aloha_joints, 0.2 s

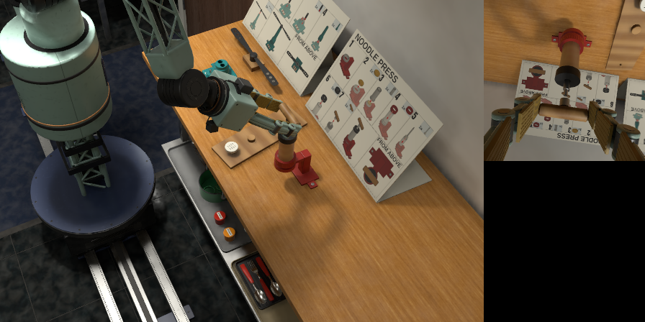R joints 77 37 114 78 50 -142, 448 -675 1078, 77 0 -64, 0 100 -1, 83. Torso joints 161. Camera -123 -1591 2241, 28 56 -78, 90 -44 0
[1.340, 0.640, 1.993, 1.365, 0.869, -2.485, 0.47, 0.161]

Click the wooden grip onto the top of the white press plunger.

[1.340, 0.649, 1.996, 1.376, 0.867, -2.499, 0.40, 0.161]
